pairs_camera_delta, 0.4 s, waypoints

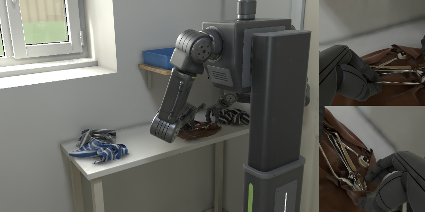R 269 82 1735, -1 94 34, -59 -28 76, 28, tips 13 19 105, 20 59 105, 5 59 105, -8 34 55, -18 33 50. L 163 103 1683, 45 68 57, 53 31 -79, 0, tips 13 -33 104, 19 -41 105, 3 -42 104, -11 -38 102, -23 -40 91. Base. Camera 1420, -3 -96 -29

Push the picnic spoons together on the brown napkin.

R: position x=+1 y=-9 z=-2 rotation rx=+0.0 ry=-0.1 rz=+0.0 grip=+1 thumb thumb_x=+0 thumb_y=+0 thumb_z=+0 index index_x=-1 index_y=+1 index_z=+1 middle middle_x=+0 middle_y=+0 middle_z=+0 ring ring_x=+0 ring_y=+0 ring_z=+1 little little_x=+0 little_y=+0 little_z=+0 | L: position x=-23 y=+1 z=-14 rotation rx=-0.4 ry=-0.1 rz=+0.3 grip=+1 thumb thumb_x=+4 thumb_y=-10 thumb_z=-4 index index_x=-2 index_y=+9 index_z=-4 middle middle_x=+0 middle_y=+2 middle_z=-1 ring ring_x=+0 ring_y=+0 ring_z=+0 little little_x=+0 little_y=+0 little_z=+0 | base forward=+0 left=+0 turn_left=+0.0
